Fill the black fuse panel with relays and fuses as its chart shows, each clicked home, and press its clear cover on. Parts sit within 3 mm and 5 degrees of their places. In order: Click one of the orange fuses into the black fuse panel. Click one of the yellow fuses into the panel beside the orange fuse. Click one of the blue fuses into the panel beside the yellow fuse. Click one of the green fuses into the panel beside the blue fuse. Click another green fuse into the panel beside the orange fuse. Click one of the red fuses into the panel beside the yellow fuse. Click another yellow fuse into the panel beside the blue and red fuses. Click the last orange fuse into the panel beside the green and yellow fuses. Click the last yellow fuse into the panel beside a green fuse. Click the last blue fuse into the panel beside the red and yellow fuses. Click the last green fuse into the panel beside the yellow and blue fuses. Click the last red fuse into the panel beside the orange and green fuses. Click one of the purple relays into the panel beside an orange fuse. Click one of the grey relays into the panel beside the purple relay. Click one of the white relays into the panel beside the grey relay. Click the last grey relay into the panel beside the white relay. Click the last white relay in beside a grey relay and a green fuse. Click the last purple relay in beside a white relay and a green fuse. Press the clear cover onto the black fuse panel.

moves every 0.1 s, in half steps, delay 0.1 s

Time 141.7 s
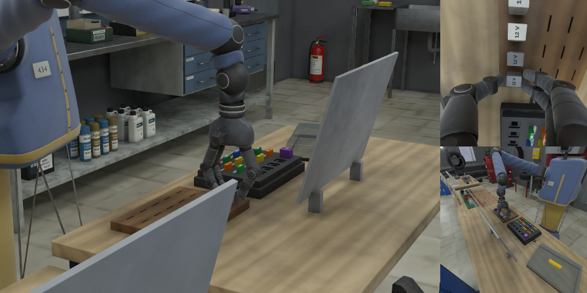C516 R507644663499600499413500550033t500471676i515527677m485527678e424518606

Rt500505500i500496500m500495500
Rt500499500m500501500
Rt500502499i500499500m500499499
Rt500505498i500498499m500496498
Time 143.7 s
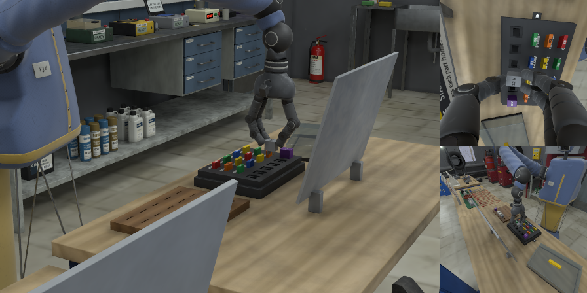C516 R536628717497600500413497550026t500476677i515524678m485524678e455508647

R525518553
R512522525
R503518510
R499512504
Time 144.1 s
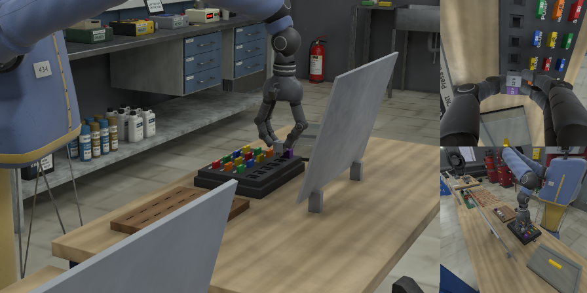C516 R541632727497600500413497550026t500476677i515524678m485524678e463512658

R499508503
R499504503
R499502503
hold
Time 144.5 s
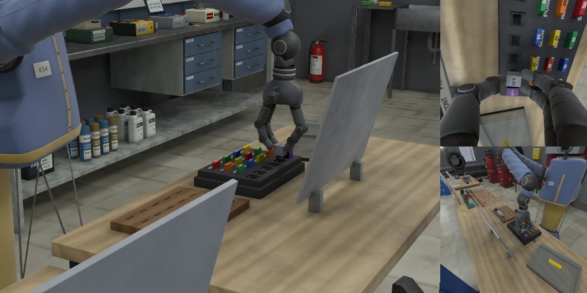C516 R541634727498600501413498549026t500476677i515524678m485524678e464514658

hold
hold
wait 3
R499502504496500499500
R500506506494498500500
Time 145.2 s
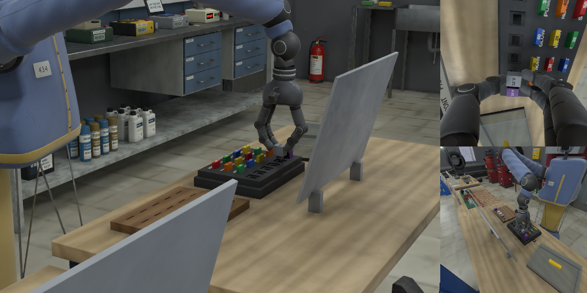C516 R542635727498600500413498550026t500476677i515524678m485524678e464514657

R500506506
R499504503
R498504501
R498504501
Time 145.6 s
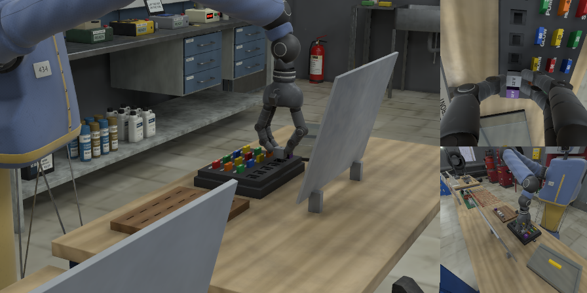C516 R542636727498600498413499549026t500476677i515524678m485524678e465514660

R499502503
hold
R499500503
hold
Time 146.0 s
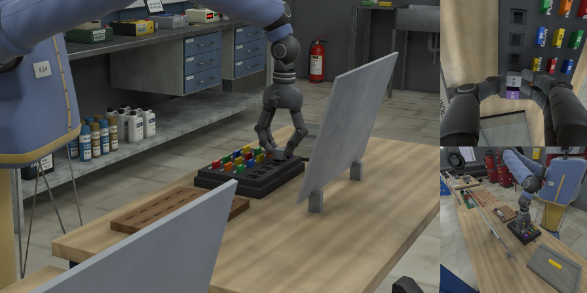C516 R542637727498600498413499549026t500476677i515524678m485524678e465515660

hold
R499504503t500508497i500494498m500494498
R499508503t500517493i500487496m500487496
R499512503t500527488i500480493m500479493
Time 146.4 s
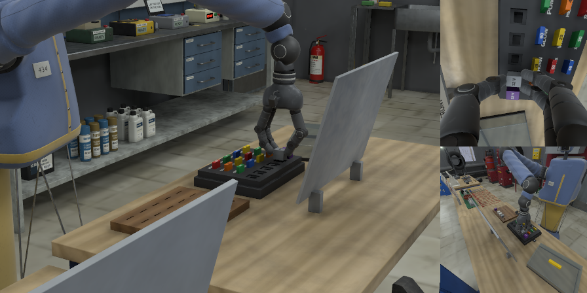C516 R542638727498600498413499549025t500476676i515523677m485523677e465515660

R499514503t500528488i500478492m500477492
R499516503t500527488
R498516501
Ri500478492
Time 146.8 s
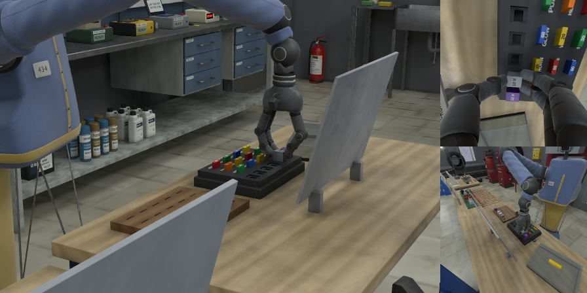C516 R542639727498600498413499549023t500478675i515523677m485523677e466516660

hold
R499500503
R497496503
R497494503
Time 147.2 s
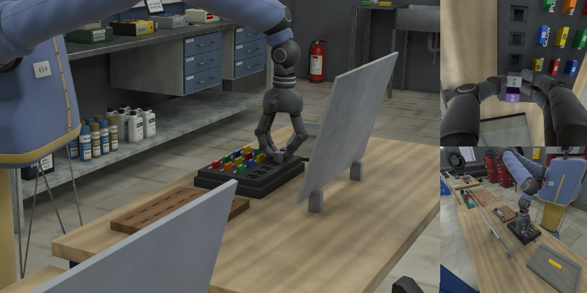C516 R542640727498600498413499549023t500478675i515523677m485523677e466517660

hold
hold
R499496503t500514495i500489497m500488497
Rt500501500i500499500m500499500
Rt500499500i500501500m500501500
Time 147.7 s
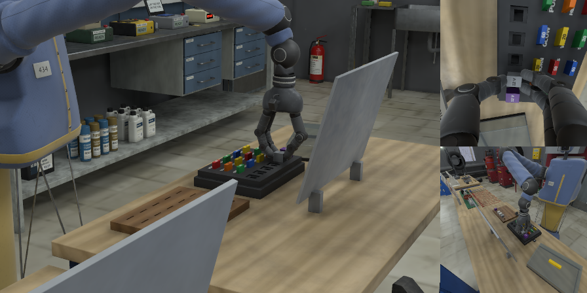C516 R542640727498600498413499549024t500477676i515523677m485523678e466516659

Rt500498500i500503500m500503500
Rt500498499
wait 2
Rt500498501m500501500
Rt500498501i500501500
R501496502t500498501m500501500
R500488500
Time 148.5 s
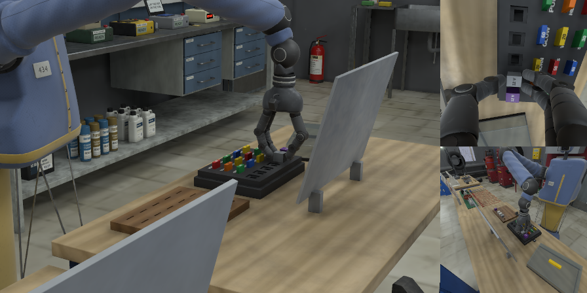C516 R542640727498600498413499549032t500472676i515527678m485527678e466516660

R498474501i500501500m500501500e495484506
R486466481
R467468450
R453480418t500499500
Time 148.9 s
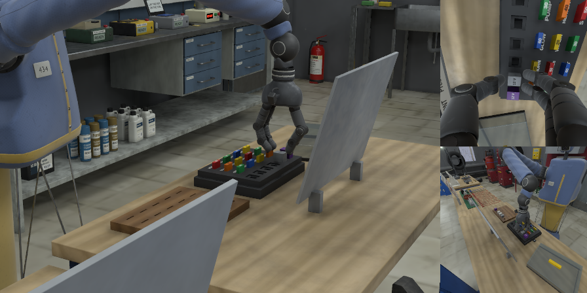C516 R540634724498600498413499549034t500472677i515528678m485528678e464513658

R446490402
R442496397e443494413
R440498397e437494415
R441496399500500500500e433498414
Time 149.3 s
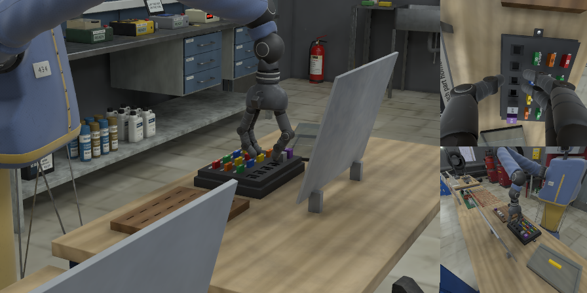C516 R528633702498600498413499549035t500471677i515528678m485528678e452510639

R441498399e431504415
R439498395500502500500e428506418
R442498397e422508420
R442498397e422510426
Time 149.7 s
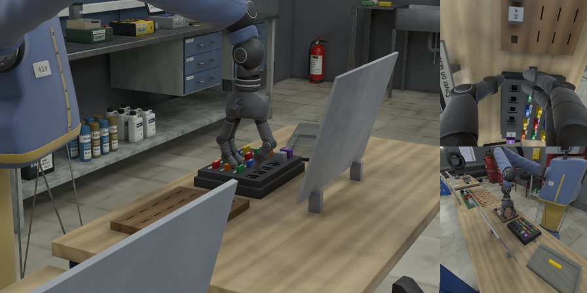C516 R515633679499600499413500549035t500471677i515528678m485528678e435510620

R440498397500500500500e419512431
R440498397e418512434
R440502397e419518438
R451514413e436522451
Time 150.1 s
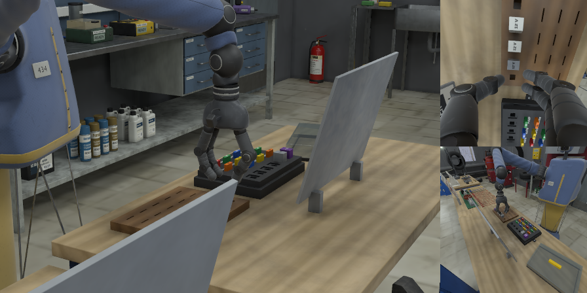C516 R503633656500600500413500549035t500471677i515528678m485528678e416512604

R467534443
R483540472
R493534492
R498524501
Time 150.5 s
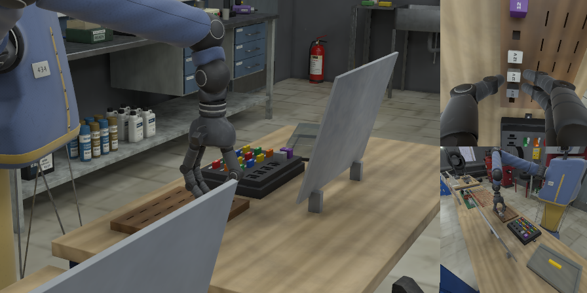C516 R497640644499600500413499549035t500471677i515528678m485528678e406517596

R499512503
R497506503
R497504503
hold
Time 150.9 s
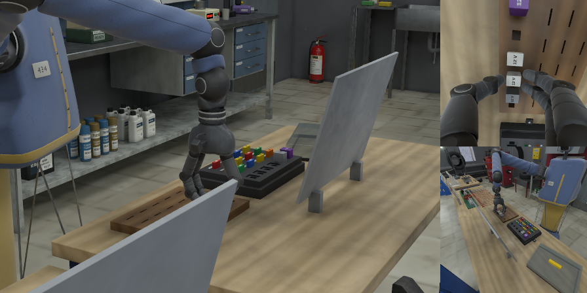C516 R496644644499600499413500549035t500471677i515528678m485528678e407519595

hold
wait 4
Rt500505500i500496500m500495500
R499498503500502500500
Rt500505500i500496500m500495500
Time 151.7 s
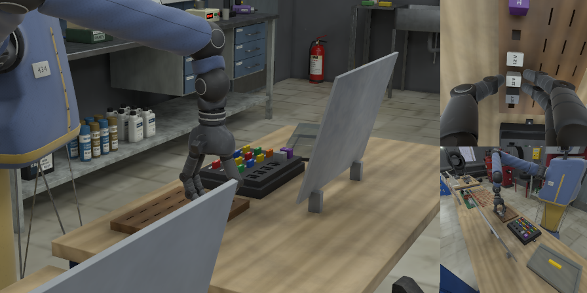C516 R496644644499600499413500549033t500472677i515527678m485527678e407519595

Rt500501500i500496500m500499500
R499496503i500496500
Rt500503499i500499500m500497499
Rt500507498i500498499m500495498
Rt500506498i500499499m500496499
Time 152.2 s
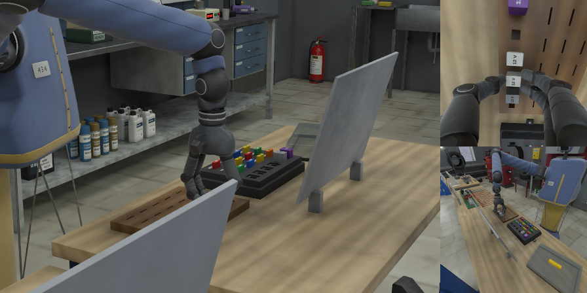C516 R496644644499600500413500550027t500474677i515523678m485524678e407519595

R499488503i500498499
R499474503i500497499m500496499
R500448506t500504499e492476507
R504422513m500495499e492462513
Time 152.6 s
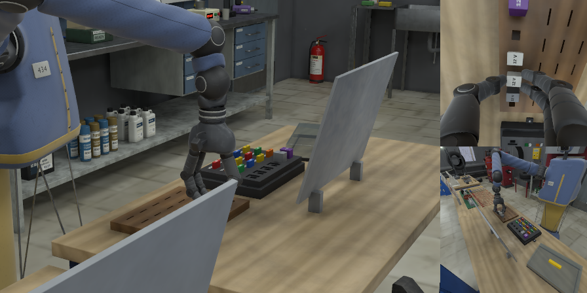C516 R496642644499600500413500550026t500476676i515524678m485524678e407518595

R519420540i500496499e515462527
R539446578t500505499e552470544
R554476603e581480558
R558492610t500506498m500495498e590488564
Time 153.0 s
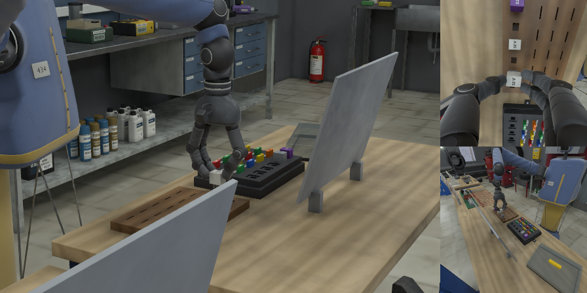C516 R501628653500600500413500550026t500475677i515524678m485524678e411510602

R558496610i500496499e586496565
R556496610502500499500e583500568
R556496610e581502571
R557494612502500499500e581504575
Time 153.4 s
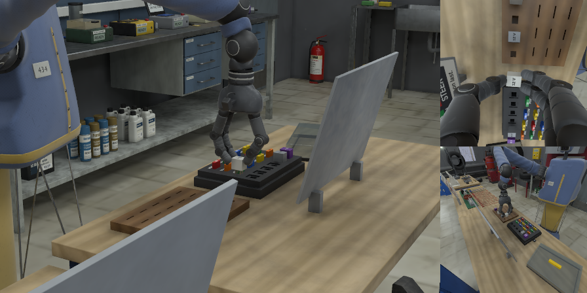C516 R514627676498600499414499550025t500476676i515524678m485524678e430507617

R557498612e577508578
R558498610e575510583
R554500604e568512581
R548502598e562514577
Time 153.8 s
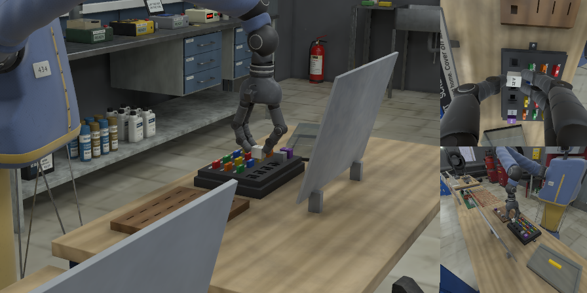C516 R527627700498600500414498550025t500476676i515524678m485524678e447507635

R538510578e551518561
R525520551
R512522525
R503518510
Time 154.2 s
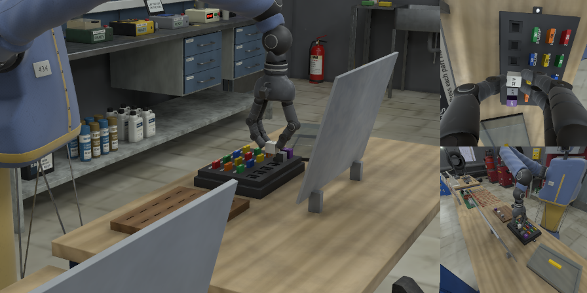C516 R536630717498600499414499550025t500476676i515524678m485524678e457509649

R499512504
R499506503
R499502503
R497500503
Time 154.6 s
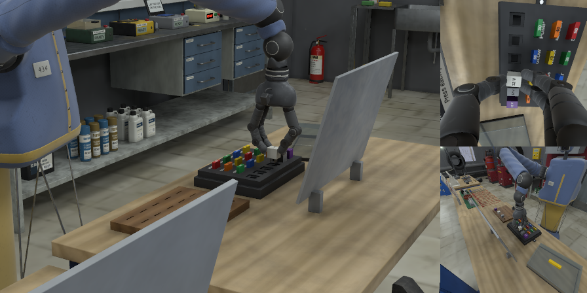C516 R537634718499600500414499550025t500476676i515524678m485524678e459512649

R499500503
hold
hold
hold
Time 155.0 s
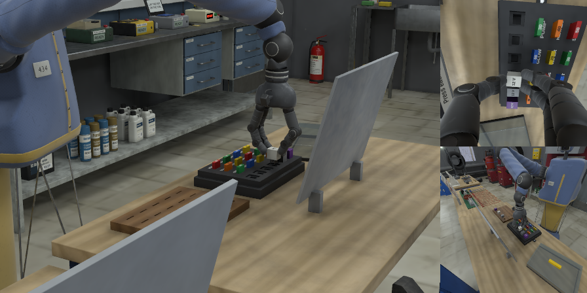C516 R537634718499600500414499550025t500476676i515524678m485524678e459512649

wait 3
R497502505497496503500
R497506505495494504500
R500506506
R499504503
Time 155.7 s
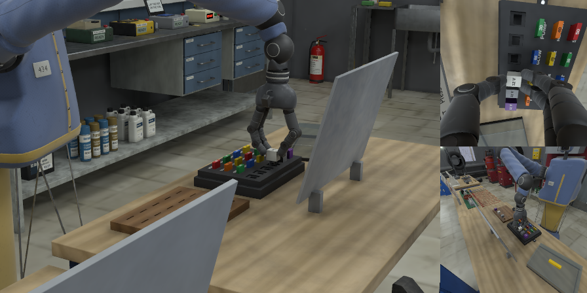C516 R536635719497600498412498548025t500476676i515524678m485524678e460512652

R498504501
R498504501
R499504503
R499502503
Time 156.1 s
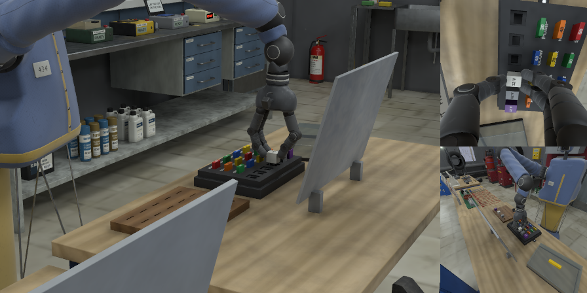C516 R536637718497600498412498548025t500476676i515524678m485524678e461513652

hold
R499500503
hold
hold
R499504503t500508498i500493498m500493499
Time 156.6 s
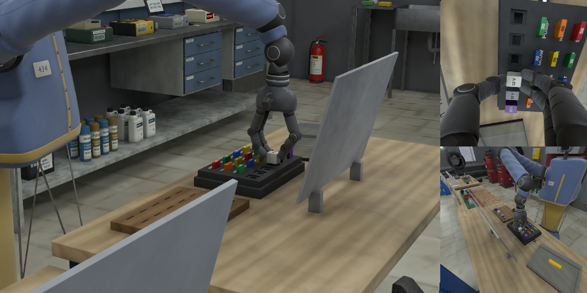C516 R537637719497600498412499548025t500476676i515524678m485524678e461513652

R499508503t500517494i500486495m500486496
R498512501t500527488i500479492m500478492
R498516501t500528487i500478491m500477491
R496516501m500477491
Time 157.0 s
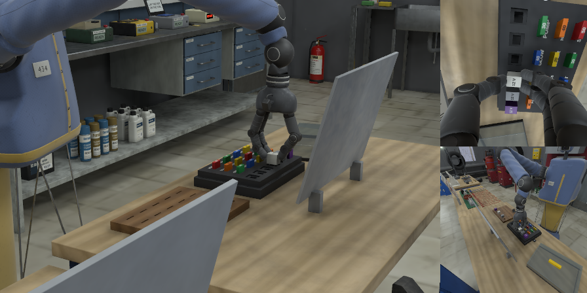C516 R537638719497600498412499548023t500477676i515522677m485523678e461514652

R496516501
hold
hold
R497500503
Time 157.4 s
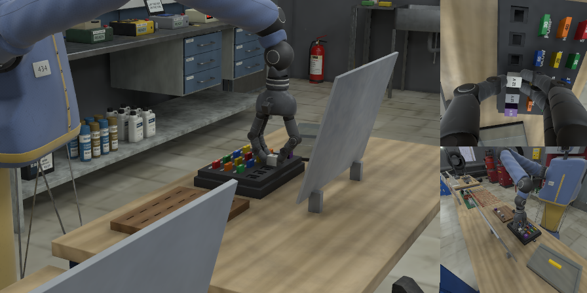C516 R537640718497600498412499548022t500478675i515522677m485523678e462515652

R497496503
R497494503
hold
hold
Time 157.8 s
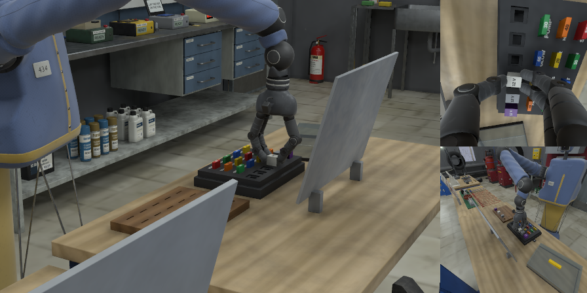C516 R537640718497600498412498548023t500477676i515522677m485523678e462515652

R499496503t500514495i500489496m500488496
Rt500501500i500499500m500499500
Rt500499500i500501500m500501500
Rt500498500i500502500m500502500
Rt500498500i500503500m500503500
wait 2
Rt500498500
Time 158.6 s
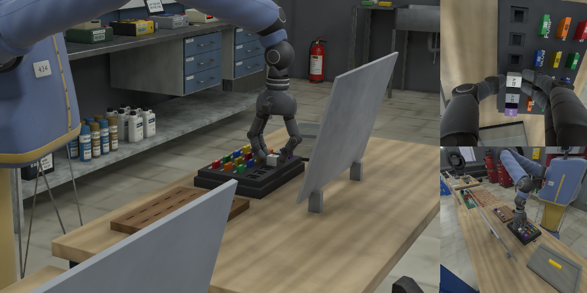C516 R537639719497600498412498548031t500473676i515526678m485527678e462515652

Rt500499500m500501500
R498496501
R498486501
R497472499
R487466479t500499500i500501500e481480485
R467472443e462480453
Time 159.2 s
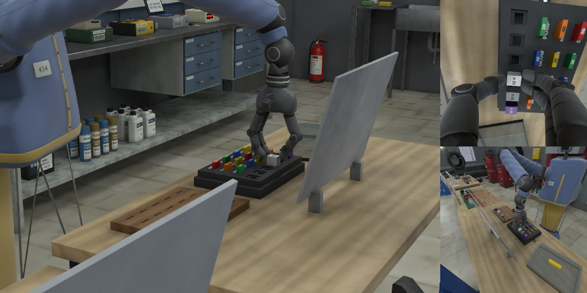C516 R537637718497600498412498548032t500472676i515526678m485527678e461513651

R449480413t500498500e447488425
R442490397i500501500e438496411
R441496393502500499500e433500408
R439498394502502499500e427502410
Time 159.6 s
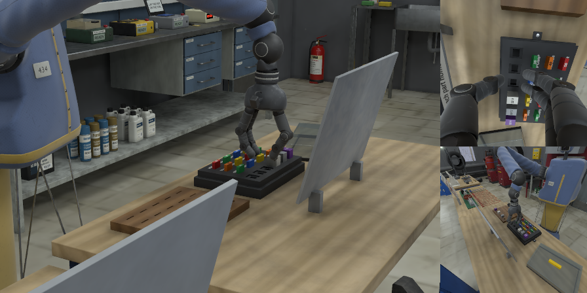C516 R527633701498600498412499548034t500471676i515527678m485527678e449509636

R439498394
R439496394499502498500
R438498392e418510421
R440500391500502500500e419510429
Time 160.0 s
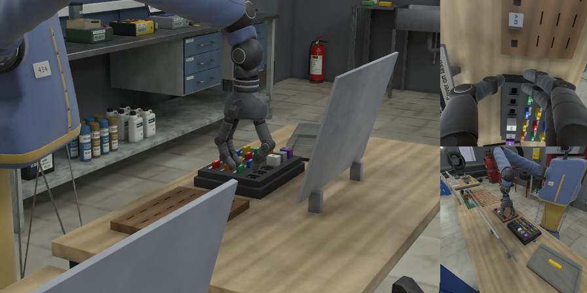C516 R514633677499600499413500549035t500470676i515528678m485527678e431510616

R449512405e431518440
R459532431e457528457
R477542459
R491536486
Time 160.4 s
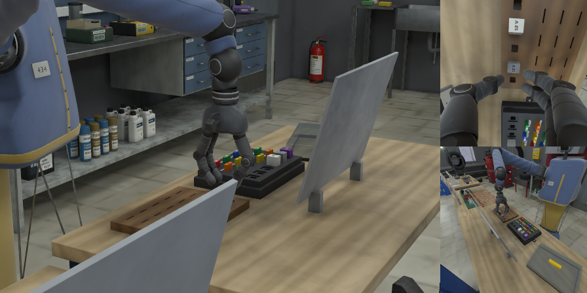C516 R503637656500600500413499550035t500470676i515528678m485527678e415513603

R498526501
R499514503
R498506501
R496504501
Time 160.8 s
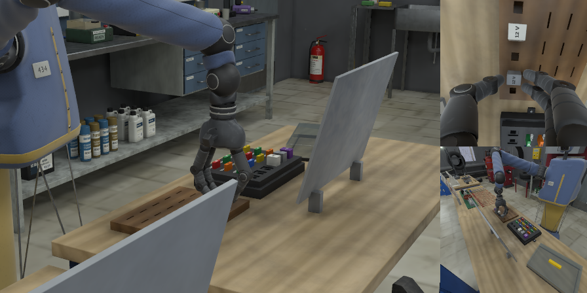C516 R502643654499600500413499550035t500470676i515528678m485527678e416517601

hold
hold
hold
hold
hold
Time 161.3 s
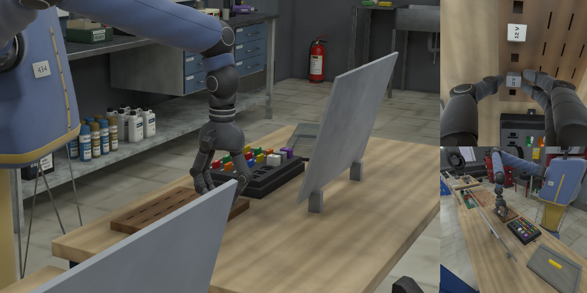C516 R502644654499600500413499550035t500470676i515528678m485527678e416517601

hold
R499498504
hold
hold
R499496503
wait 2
Rt500504500i500497500m500496500
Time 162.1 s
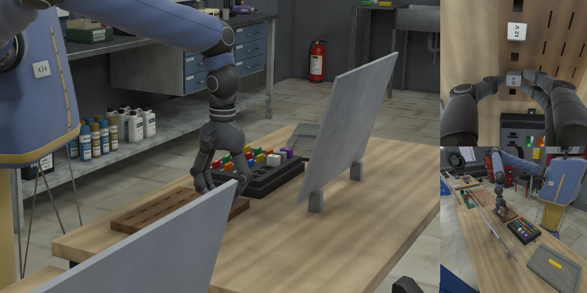C516 R502644654499600500413499550035t500470676i515528678m485527678e416517601

Ri500496500m500495500
Rt500504500m500495500
Rt500504500i500496500m500495500
Rt500499500i500496500m500500499
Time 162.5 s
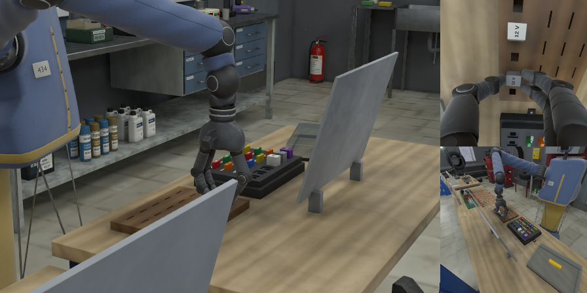C516 R502644654499600500413499550027t500474677i515524678m485523679e416517601

Rt500501500i500501500m500499499
Rt500504499i500499500m500497499
Rt500508498i500497499m500494499
R499494503t500506498
R499482503t500506498i500496499
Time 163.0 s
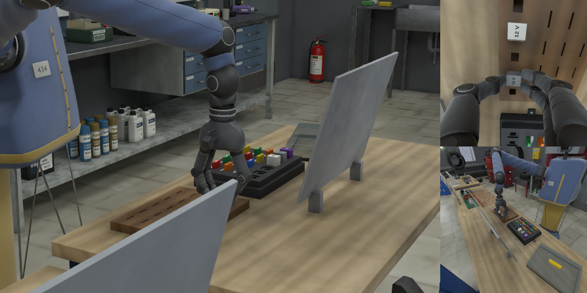C516 R502644654499600500413499550026t500475677i515524678m485523678e416517601

R499466504
R501440508e490472507
R505422517e495462516
R524432549e523466533
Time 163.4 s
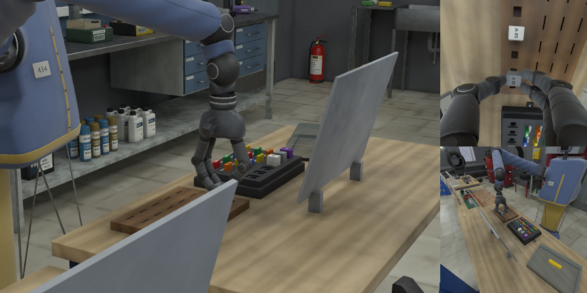C516 R502635655499600500413500550026t500475676i515524678m485523678e414514602

R543456583e559476553
R554478603e577486564
R555492606e580494567
R552498605501500502500e578500567
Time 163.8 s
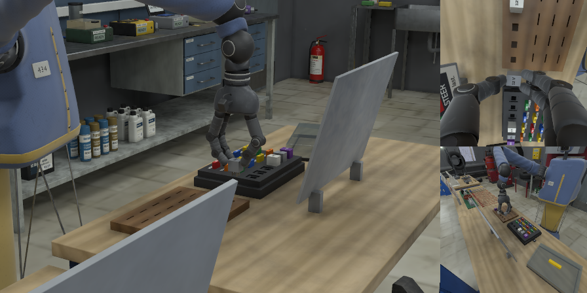C516 R512627672499600499413499550026t500475676i515524678m485523678e424507612

R550496606e577504570
R552496605e573506571
R552498603e570508574
R546504592e561512567
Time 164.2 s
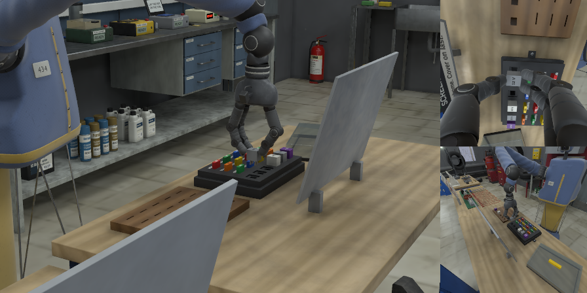C516 R524627695498600499413498550026t500475676i515524678m485523678e441506629

R537512576e551518555
R525516551e534518535
R511522528
R504518511
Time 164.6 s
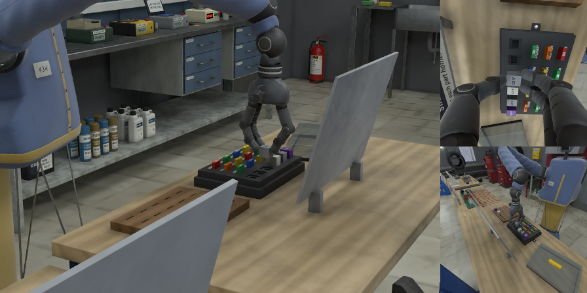C516 R531631709498600499413498550026t500475676i515524678m485523678e452508642

R499512504
R499506503
R499504503
R499502503
